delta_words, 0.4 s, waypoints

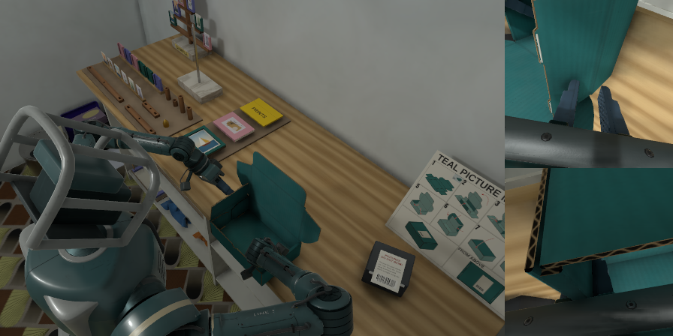R 100 1066 603, 39 85 35, -66 0 75, 9. L -77 969 801, 63 76 -17, -48 55 68, 26. Base. Camera 1941, 0 73 68, 100 0 0

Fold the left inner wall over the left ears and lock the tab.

R down 10 tipaway 1 ccw 1 close 9 L right 9 down 5 near 4 tipaway 4 ccw 1 tipleft 2 open 37 B500500500
